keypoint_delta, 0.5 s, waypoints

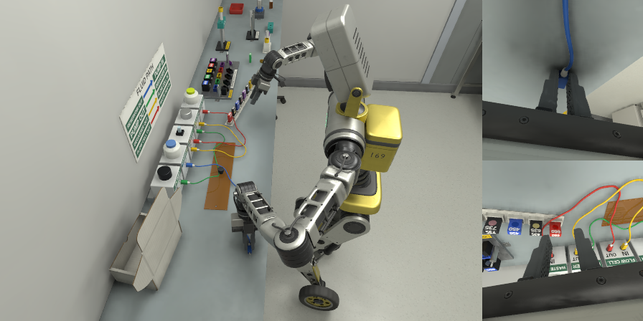R 28 888 1228, -42 91 -2, 5 0 -100, 32. L -1 1030 573, 3 91 -42, 100 0 7, 13. Base. Camera 1047, -2 72 69, 100 3 0

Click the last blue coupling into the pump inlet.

R500500500 L498415541444500498472500516
